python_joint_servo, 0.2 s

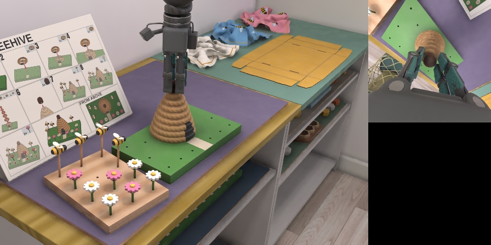R joints 150 -12 -12 106 22 -48 147, 714 -231 939, -1 0 -100, 23 -97 0, 35. Torso joints 495. Camera 350 752 1414, 28 -83 -49, -94 -35 5
arm.servo_j([2.621, -0.215, -0.202, 1.855, 0.387, -0.846, 2.571])
arm.gripper.move(0.035)
torso.move(0.495)

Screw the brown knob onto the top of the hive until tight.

arm.servo_j([2.629, -0.192, -0.182, 1.855, 0.348, -0.840, 2.487])
arm.gripper.move(0.034)
